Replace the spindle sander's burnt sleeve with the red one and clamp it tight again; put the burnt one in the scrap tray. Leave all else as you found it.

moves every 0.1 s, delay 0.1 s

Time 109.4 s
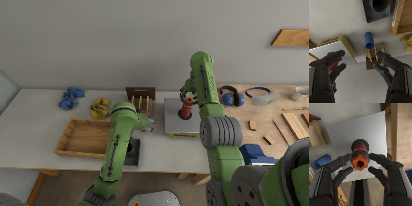C553 R549655372500600500598500479039t518472647i518527647m482527646r482472647e548597295 L486651334515590542406500534072t519544646i518456646m482456646r482544646e455642250

R500499499500497500500
R500499499500480500500e500507502
R500499499500459500500
R499500499500447500500
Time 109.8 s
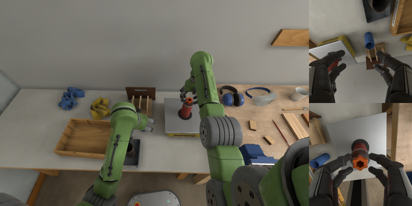C553 R549654372500600500599500490039t519472647i518527647m482527646r482473647e548598295 L486651334515590542406500534072t519544646i518456646m482456646r482544646e455642251

R499499499501444500500
R500500498500444500500
R500499498500444500500
R500499499500444500500
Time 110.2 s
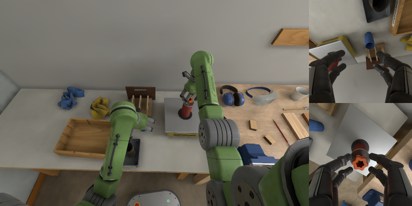C553 R549654372500600500577500563039t519472647i518527647m482527646r482473647e548601295 L486650334515590542406500534072t519544646i518456646m482456646r482544646e455642251

R499499499500444500500
R499499499500445500500
R500500499500444500500
R500500499500444500500
